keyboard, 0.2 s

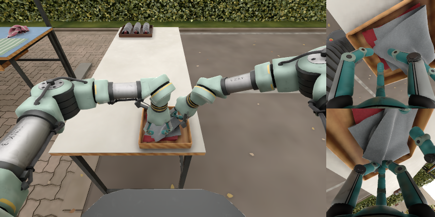R 55 530 484, -38 87 33, -65 -50 58, 0, tips 0 -8 148, 7 5 149, -4 6 148. L -24 531 402, -6 99 9, -8 -9 99, 38, tips 0 27 147, 24 -14 146, -23 -14 146. Base. Head 0 45. Camera 1422, 0 71 70, 100 0 0

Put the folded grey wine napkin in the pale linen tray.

R> d4 r2 w1 i1 q1 z13 L> d5 f4 s1 i1 e2 x1
